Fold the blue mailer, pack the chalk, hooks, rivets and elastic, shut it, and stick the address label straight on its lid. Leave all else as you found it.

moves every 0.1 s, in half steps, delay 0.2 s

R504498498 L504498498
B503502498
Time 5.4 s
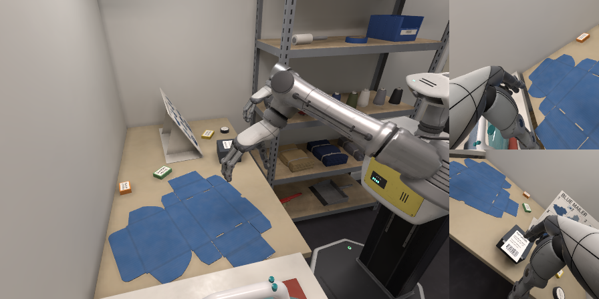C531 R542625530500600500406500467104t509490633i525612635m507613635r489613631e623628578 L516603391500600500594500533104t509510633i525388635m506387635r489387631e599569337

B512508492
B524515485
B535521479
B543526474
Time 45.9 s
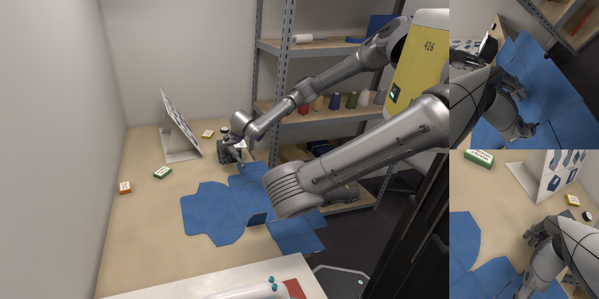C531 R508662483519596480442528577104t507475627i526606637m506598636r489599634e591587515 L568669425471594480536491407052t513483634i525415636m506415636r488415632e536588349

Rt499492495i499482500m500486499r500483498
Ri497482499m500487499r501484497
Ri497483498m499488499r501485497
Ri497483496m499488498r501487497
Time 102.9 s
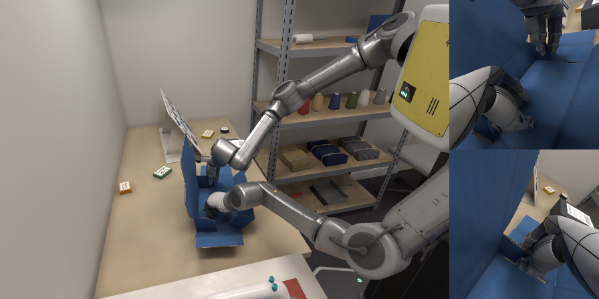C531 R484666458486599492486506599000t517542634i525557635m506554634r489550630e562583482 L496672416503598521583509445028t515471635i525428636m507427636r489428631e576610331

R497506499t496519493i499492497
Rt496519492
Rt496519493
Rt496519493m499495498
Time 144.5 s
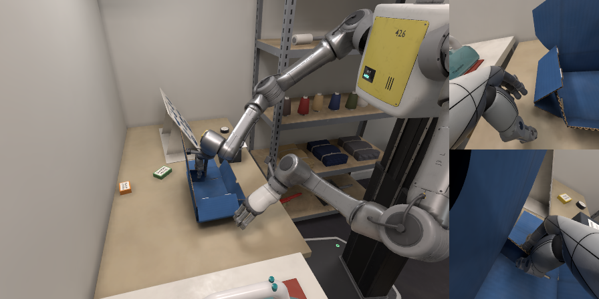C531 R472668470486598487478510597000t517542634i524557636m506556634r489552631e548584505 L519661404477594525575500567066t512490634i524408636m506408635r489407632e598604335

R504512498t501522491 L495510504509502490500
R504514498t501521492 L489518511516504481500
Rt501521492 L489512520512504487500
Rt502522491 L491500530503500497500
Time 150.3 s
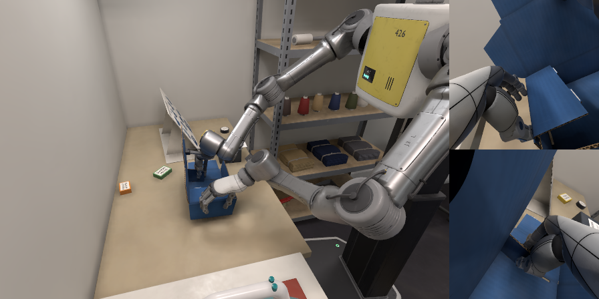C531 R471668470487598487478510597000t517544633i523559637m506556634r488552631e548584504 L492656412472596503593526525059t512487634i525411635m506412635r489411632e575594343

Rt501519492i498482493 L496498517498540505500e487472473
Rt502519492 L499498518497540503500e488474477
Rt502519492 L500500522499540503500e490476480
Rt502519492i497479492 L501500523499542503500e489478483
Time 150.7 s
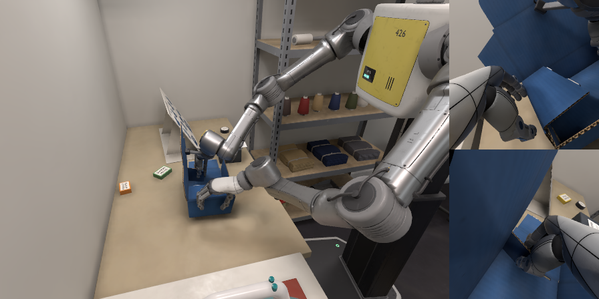C531 R471668470486598487478509597000t518545633i524561637m506556634r488551630e548584504 L489656413468595506595532500058t513486634i522413635m506412635r489411632e573589338

Rt502518493 L501500523499542503500i506492501e489478485
Rt502518493 L501500523499542503500i506489501
Rt501518492 L501500523499542503500i507484502
Rt501517492 L502500525499542503500i508480502
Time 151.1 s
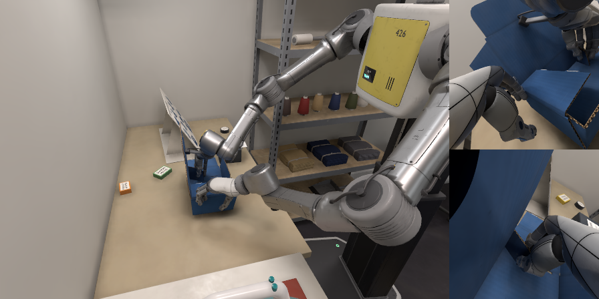C531 R471668471486598488479509597000t518546633i524564638m506556634r488551630e548584505 L489656415468594512590534473053t513486634i521421634m506412635r489411632e572585333

Rt501517492 L502500521498542501500i508480501
Rt502519492i498482493 L503500507496540502500i499501499
Rt502519492 L504500505499538503500i496507500
Rt502519492 L506502504499536503500
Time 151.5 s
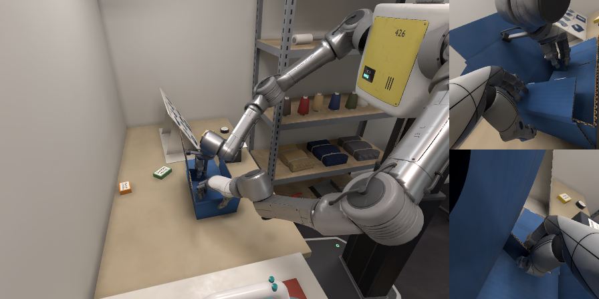C531 R471668470486598487478510597000t518545633i524561637m506556634r488551630e548584504 L489656419471594520577535447062t513486634i529404636m506412635r489412632e571582332

Rt502519492 L506502504499538503500i498503500
Rt502519492 L506502504499538503500
Rt502519492 L506500504499536503500
Rt502519492 L506500504497536503500
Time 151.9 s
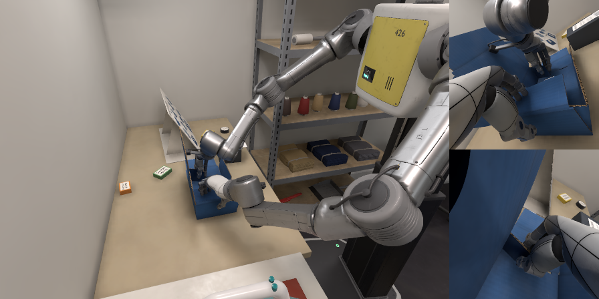C531 R472668470487598487478510597000t518545633i526561637m506556634r488551630e548584504 L491656420475593526557536426058t513486634i525411636m506412635r489411632e572584332

Rt502519492 L503500503496536502500
Rt503519492 L501502502498534501500
Rt503519492 L497506499501528502500
L490510496504518500500
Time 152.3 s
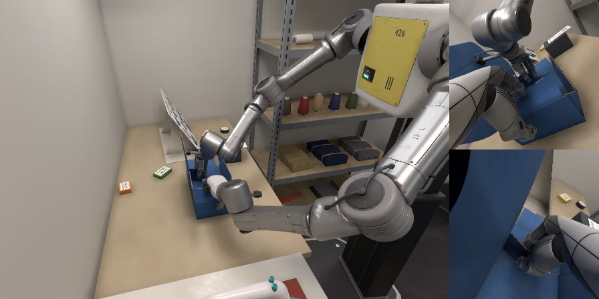C531 R472668470487598487478510597000t518545633i526561637m506556634r488551630e548584504 L492656421481593530534535413058t513486634i525412635m506412635r489411632e570585335

L481512495508506499500
L482510494506500498500
hold
Li500501500m500501500
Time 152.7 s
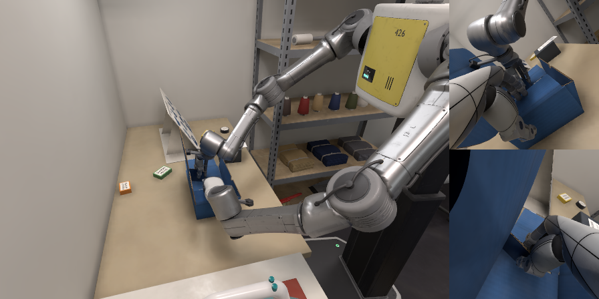C531 R472668470487598487478510597000t518545633i526561637m506556634r488551630e548584504 L490658420485592537520539410059t513486634i525411635m507411635r489411632e568587342

hold
L498504501t500499500r500501500
L499508509491490499500t501496500i500505500m500505500r500505500
L501512519481480497500t501495500i500501500m499500500
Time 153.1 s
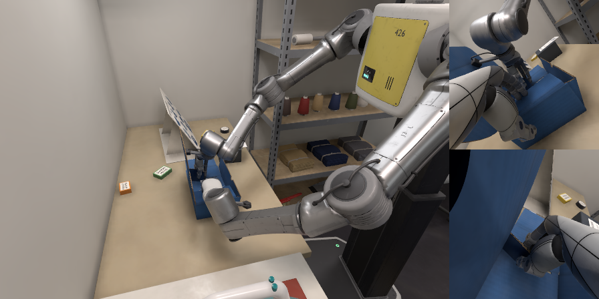C531 R472668470487598487478510597000t518545633i526561637m506556634r488551630e548584504 L489658420486592538520540411059t513486634i525411635m507410635r489411632e567587343

L506518519474482494500i500499500m500499500r500505500
Rt504520492i496481493m500497499r500498499 L507522512471490492500t501496500r500505500
L509526505471496492500m500500501r500506500
L513534501473498492500i500503500r500498500
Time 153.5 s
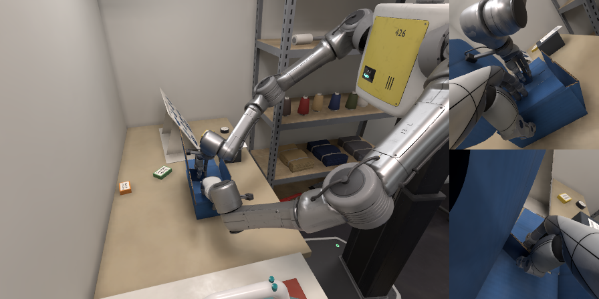C531 R472668470487598487478510597000t518545633i526561637m506556634r488551630e548584504 L489660423485595526530530409055t513482634i525412635m506410635r489417632e565583342

L516540498477498492500t500494499i500506500m500501501
L519544494482500492500t500493499i500507500m501502501
L519548494484500492500t500493499i500509500r500501500
L517550493484500492500t500493499m502505502
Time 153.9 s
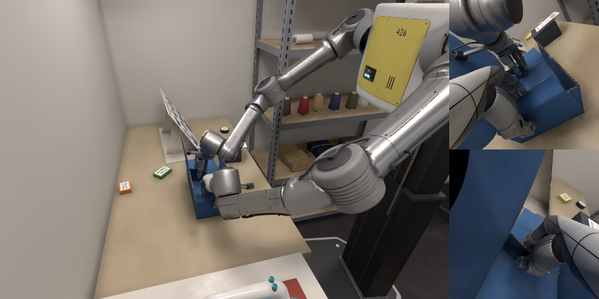C531 R472668470486598487478510597000t518545633i526562638m506557634r488551630e548584504 L490660423486598512533516407054t514480634i524409635m505409633r489416632e557574342

L518552491482502492500t500492499i501511501
L518554491481502491500t500491499i501512501m501506502
L517556489480502489500t500491498i501513500m501507501
L514558486478502489500t500490498i501515500r500503499
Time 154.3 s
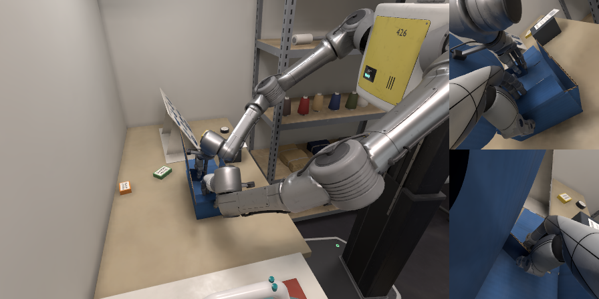C531 R472668470486598487478510597000t518545633i526562638m506557634r488551630e548584504 L490660423486599510534514407053t514477634i524407634m505407633r489415632e556572342

L515560485t500490498m502509501r500503499
R497502499500500500500 L498502501502500499500t500489497i501517500
Lt500488497
Lt500486497i499516499m500509500r500502500
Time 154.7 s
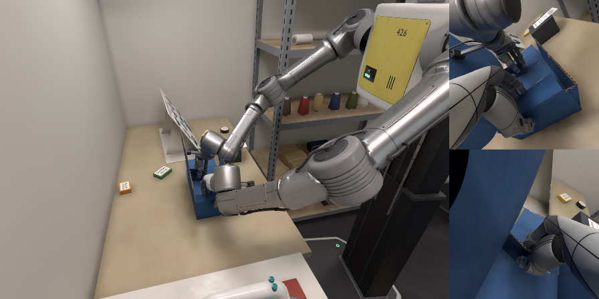C531 R472668470486598487478510597000t518545633i526562638m506557634r488551630e548584503 L490660422487599508533512406053t515474633i524405634m505406633r489414631e555571342

Rt505520491m500496498 Lt501483497i499514499m500507500r500502500
Lt501482496r500503500
Lt501480495i499516498m500508499
Rt505520491 Lt502478494i499516498m500508499r500503500
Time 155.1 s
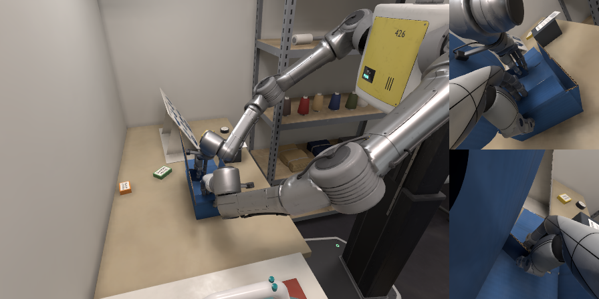C531 R471668470486598487478509597000t518545633i526561638m506557634r488551630e548585504 L490659422487598511533515407046t514475634i525413635m506412635r489418631e557572341

R504504498t505520491i496480492 Lt502477494i499517498m500509499r500503500
R502508499t506520491 Lt502476493i499518497r500503500
R502510499t506520491 Lt502475493i499518497r500502500
Rt506521491 Lt502473492i499519497m500510499
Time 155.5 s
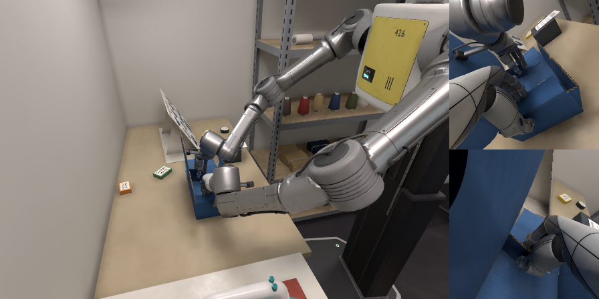C531 R471668470486598487478509597000t518545633i526561638m506557634r488551630e548584504 L490659422487599511533515407045t514475634i524414635m506413635r489421631e556571341

Rt506521491r501498499 Lt502472491m500510498
Rt506521491 Lt503471490i499520496m500511498
Rt506521491 Lt503469490i499521496r500501500
Rt506521491 Lt500503500i500486500m500485500r500486501
Rt507521491 Lt499504500i499488500m500483501r500483502
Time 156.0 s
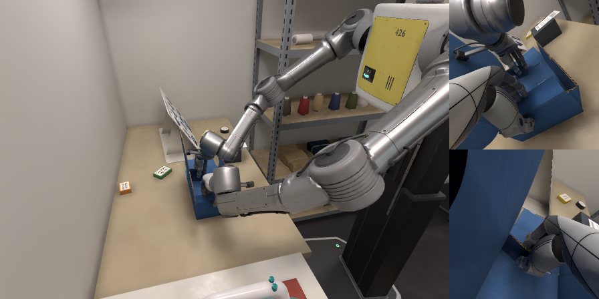C531 R471668471486598487478509597000t518545633i527561637m506557634r489551630e548585504 L490659422487598511533515407043t514474634i524415635m506414635r489423631e556571341

Rt507521491 Lt499506500i499482499m499483501r499483501
Rt507521491 Lt499505500i500483497m498482499r497483499
Rt507521491 Lt500499500i501483497m498482498r496483498
Rt507521491 Li502483495m499482497r497483497
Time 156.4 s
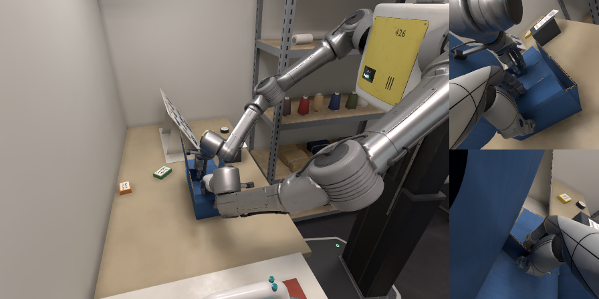C531 R471668471486598487478509597000t518545633i527560637m506557634r489551630e548585504 L490660422487599510533514407062t514478634i523402635m506398636r489407633e556571342

Rt507521491 Lt501497500i502483494m500482495r498483496
Rt508521491 Lt500497500i501484493m500483494r498483494
Rt508521491 Lt501496500i501484492m500483493r498483493
Rt508521491 Lt501494499i501485490m500483491r499484492
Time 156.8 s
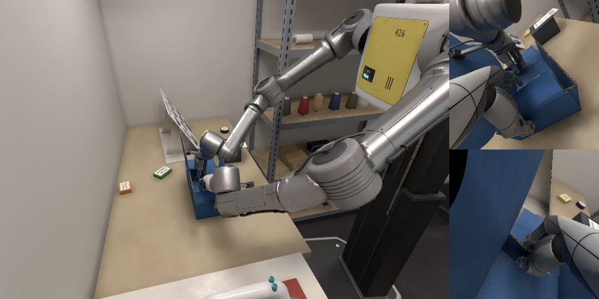C531 R471668471486598487478509597000t518545633i527560637m506557634r489551630e548585504 L490660422487599509533513407082t514478634i525381630m504378633r485387630e556571342

Rt508522491 Lt501493499i501488491m500486492r499484491
Rt508522491 Lt501493499i501490492m500490494r499485489
Rt508522491m500497499 Lt501495498i501490490m500493496r499488491
Rt509522490 L506498504499504503500t500502499i501492491m500494497r499492494
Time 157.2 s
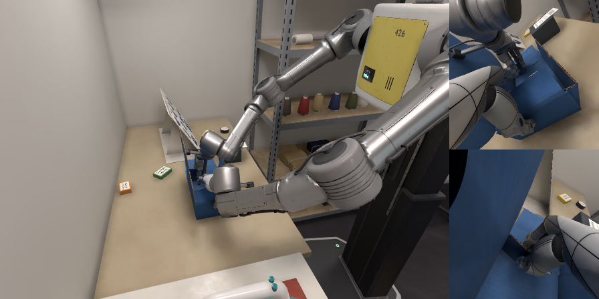C531 R471668471486598487478509597000t518545633i527560637m506557634r489551630e548585504 L490660422487599509534513407104t514476634i527358618m504352622r483361619e556571342

Rt509522490 L516498507500510504500t500502500i500494493m500495497r500495496
Rt509522490 L523496508499516507500m500495497r500495496
Rt509522490 L526496505499518507500m500495496r500496496
Rt509522490 L526498505499518507500m500495496
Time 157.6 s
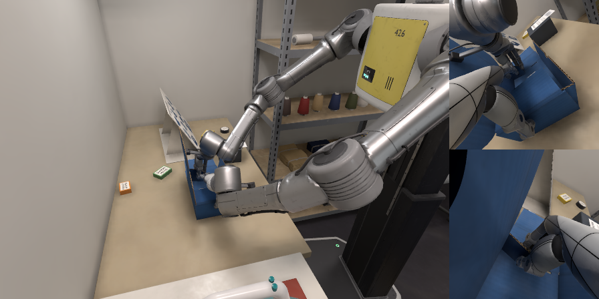C531 R471668471486598487478509597000t518545633i527561637m506557634r489551630e548585504 L491660423486599509530513405104t514478633i528347607m504343617r481348609e556571341

Rt509522490 L526500505499518507500m500496496
Rt509522490 L522500506500516504500m500497497
Rt509522490 Lm500498498
Rt509522490 L503498501
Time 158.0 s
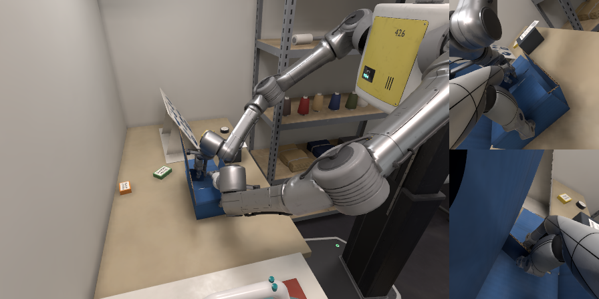C531 R471668471486598487478509597000t518545633i527561637m506557634r489551630e548585504 L497659424481598510515513402104t514478633i527346605m504337612r481344605e558572339

Rt509522490
Rt510522490
Rt510522490
Rt510522490
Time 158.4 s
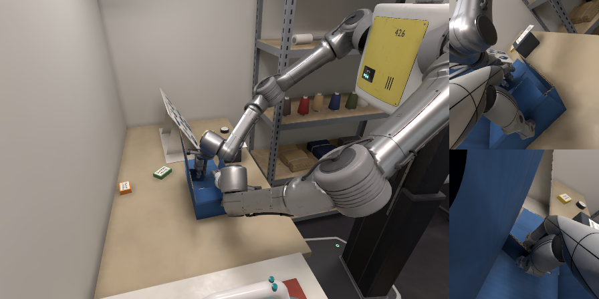C531 R471668471486598487478509597000t518545633i527561637m506557634r489551630e548585504 L498659424481598511512514402104t514478633i527346605m504335610r481344605e558572338

Rt510522490 L499500503
Rt510522490r500497498
Rt509522490
Rt509522490
Rt509522490r500498499
Rt509522490 L503500501498502501500
Rt509522490 L515502505495512504500
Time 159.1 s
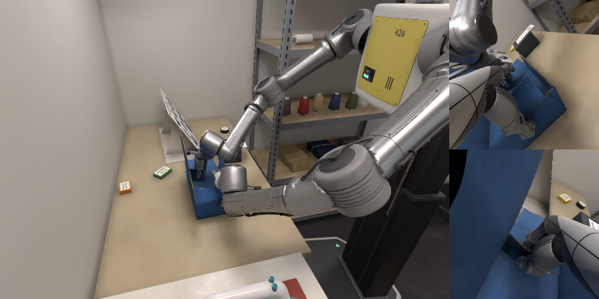C531 R471668471486598487478509597000t518545633i527561637m506557634r489551630e548585504 L498659424481598511512514402104t514478633i527346605m504335610r481344605e558572339

Rt509522490 L527502508494522507500
Rt509522490 L534502510493526509500
Rt509522490 L539504510491528510500
Rt509522490i495480492 L538504508491528510500
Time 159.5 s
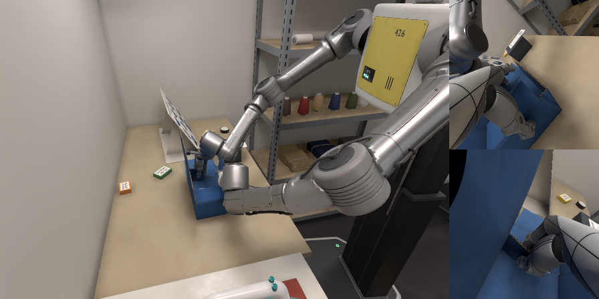C531 R471668471486598487478509597000t518545633i527561637m506557634r489552630e548585504 L501660425478597510500510401104t514479633i527346605m504335610r481344605e558571339

Rt509522490 L533504508492526507500t500499500
Rt509522490 L522502506495516504500
Rt509522490
Rt509522490 Lt500499500
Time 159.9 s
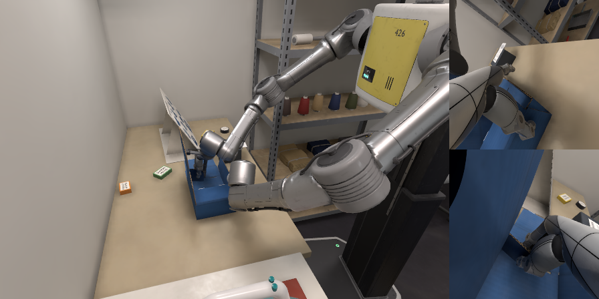C531 R471668471486598487478509597000t518545633i527561637m506557634r489552630e548585504 L509661427473596509480504402104t514480634i527346605m504335610r481344605e557569338

Rt509522490 L501500502500500500500
Rt509522490 Li501505506
Rt509522490
Rt509522490 Lt500499500i500505506
Rt509522490 Li500514511
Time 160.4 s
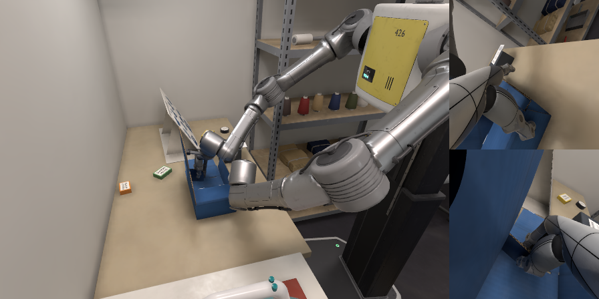C531 R471668471486598487478509597000t518545633i527561637m506557634r489552630e548585504 L509661427473596509479503402104t514480634i528347607m504335610r481344605e556569339

Rt509522490 Li502514511
Rt509522490 Li502515510
Rt509522490 Li500516508
Rt509522490 Li499516508
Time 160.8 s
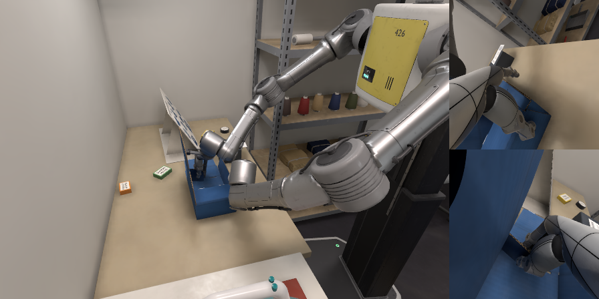C531 R471668471486598487478509597000t518545633i527561637m506557634r489552630e548585504 L509661427473596509479503402104t514480634i529362620m504335610r481344605e556569339

Rt509522490 Li498517506
Rt509522490 Li498517505
Rt509522490 Li498517504
Rt509521490 Li499517502
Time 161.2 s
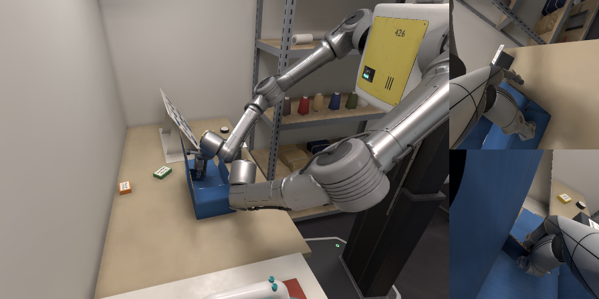C531 R471668471486598487478509597000t518545633i527561637m506557634r489552630e548585504 L509661427473596509480503402104t514480634i528382630m504335610r481344605e556569339

Rt509521490 Li499516502
Rt509522491 Li499514501
Rt509522491 L500498500504498500500i499512501
Rt509522491 L498498501509496501500i498513500
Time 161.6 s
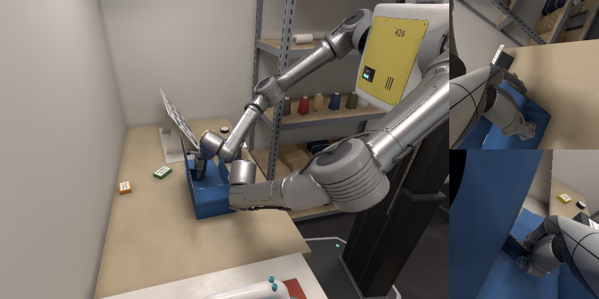C531 R471668471486598487478509597000t518545633i527560637m506557634r489552630e548585504 L509661427473596509480503402094t514480634i526405634m504335610r481344605e556569339

Rt509522490 L497498499510494503500t500499499i498514499
Rt509522490 L499498498510492503500i497514498
Rt509522490 L500498500511494500500i498513498
Rt509521490 L498498501511496500500t500498500i498508500
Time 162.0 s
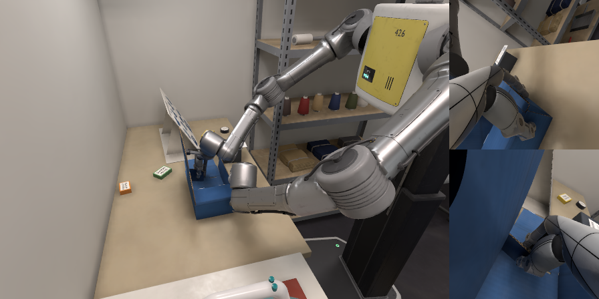C531 R471668471486598487478509597000t518545633i527560637m506557634r489552630e548585504 L509661427472595512481507402090t513482634i525416635m504335610r481344605e559572337

Rt509521491 L500500500509494501500
Rt509521491 L499500498508494499500
Rt509521491 L499500498508496499500
Rt509521491 L498500501509496501500
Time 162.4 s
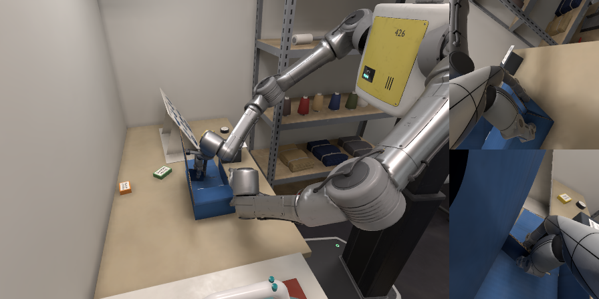C531 R471668471486598487478509597000t518545633i527560637m506557634r489552630e548584504 L509660427471594519487515402086t513483633i523427635m504335610r481344605e564577335

Rt509521491 L500500500509494501500
Rt509521491 L500498500508494499500
Rt509521491 L498498501
Rt509521491 L500500500503500501500
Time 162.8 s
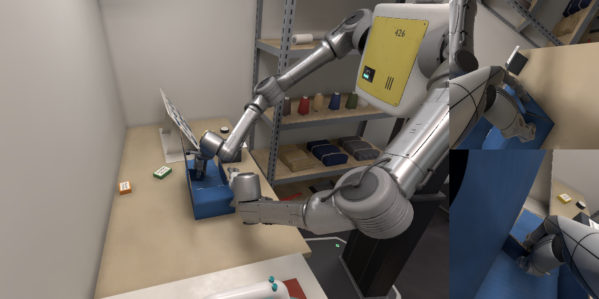C531 R471668471486598487478509597000t518545633i527560637m506557634r489552630e548584504 L508661427471593524490522403086t513483633i523428635m504335610r481344605e569581334

Rt508521491
Rt508521491
Rt508521491
Rt508521491 L501500502506500500500
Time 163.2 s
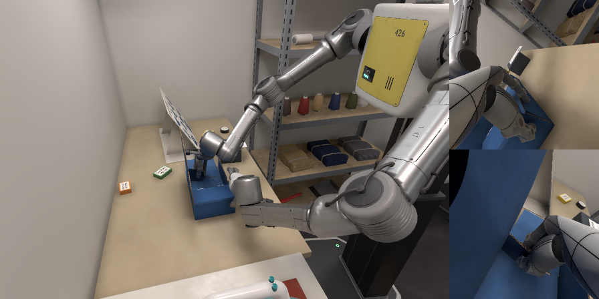C531 R471668471486598487478509597000t518545633i527560637m506557634r489552630e548584504 L508660427471592526491524403085t513483633i523428635m504335610r481344605e570583333

Rt508521491 L500502500513500501500
Rt508521491 L501504497516500502500
Rt508521491 L501504497516500502500
Rt508521491 L501504497516500502500
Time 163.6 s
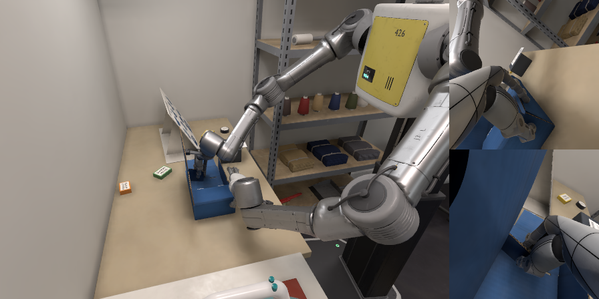C531 R471668471486598487478509597000t518545633i527560637m506557634r489552630e548584504 L508661427471591530491529405086t513483633i523428635m504335610r481344605e573586334

Rt508521491 L501504497516500502500
Rt508521491
Rt508521491r500497498 L501502502504500500500
Rt508521491 L501500502
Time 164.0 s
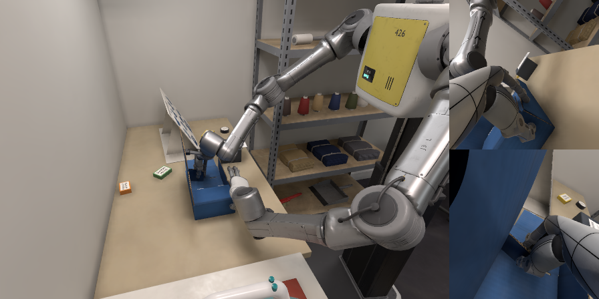C531 R471668471486598487478509597000t518545633i527560637m506557634r489552630e548584504 L508661426470586541490540409085t513483633i523428635m504335610r481344605e580593335

Rt508521491
Rt508521491m500496499r500498499 Li503489500r501506506
Rt508521491 Li504491500r504514513
Rt508521491 Li505491499r506514512
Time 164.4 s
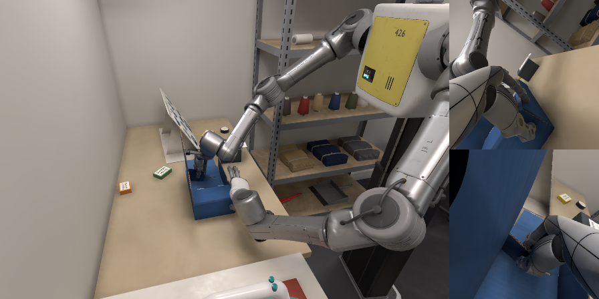C531 R471668471486598487478509597000t518545633i527560637m506557634r489552629e548584504 L508661426469585543490542410085t513483633i523428635m504335610r481344605e581594336

Rt508521491 Lt500499500i504490499r505515511
Rt508521491 Li501489500r502516510
Rt508521491 Li497493501r500516509
Rt508521491 Li493502502r500517507
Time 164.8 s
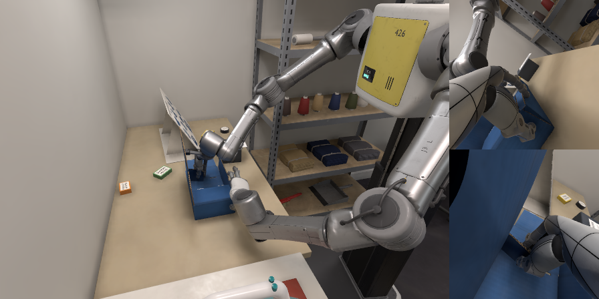C531 R471668471486598487478509597000t518545633i527560637m507557634r489552629e548584504 L508661426469585542490542410091t513483633i528416634m504335610r487361620e581594336

Rt508521491 Li493508501r501517506
Rt508521491m499496498 Li494511500r501518505
Rt508521491 Li498513499r501518503
Rt508521491 Lt500498499i499509499r500518502
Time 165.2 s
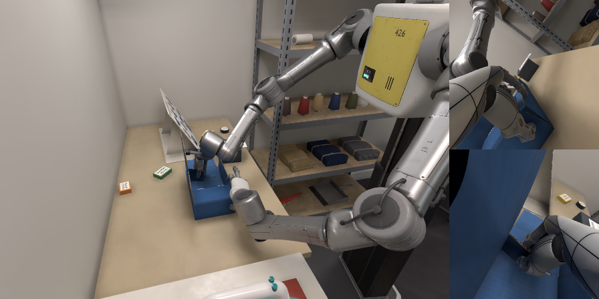C531 R471668471486598487478509597000t518545633i527560637m507557634r489552629e548584504 L508661426469585543490542410094t513483633i523412636m504335610r488383631e581594336

Rt508521491
Rt508521491
Rt508521491
Rt508521491 L499500503499498498500
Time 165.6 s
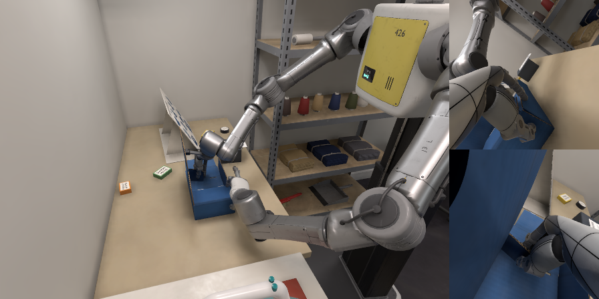C531 R471668471486598488478509597000t518545633i527560637m506557634r489552629e548584504 L508661426469585543490542410089t513484633i521421636m504335610r488405634e581594336

Rt508521491m500495498 L497500503495494498500
Rt508521491 L494502507491492495500
Rt508521491 L494504507487494495500
Rt508521491 L497504508484496493500
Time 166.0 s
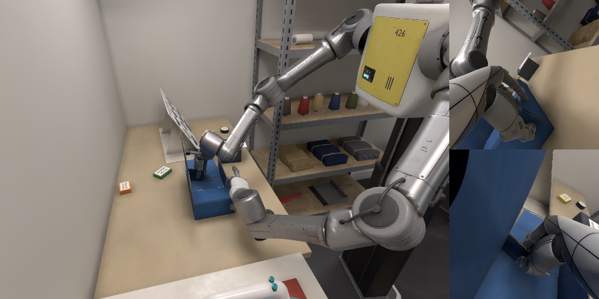C531 R471668471486598488478509597000t518545633i527560637m506557634r489552629e548584504 L508661426469586541492540409089t513484633i520422635m504335610r488406635e580594335

Rt508521491 L497504508482498492500
Rt508521491 L498504505482500492500
Rt508521491 L498504505482500494500r500501500
Rt508521491 L499506507482500494500
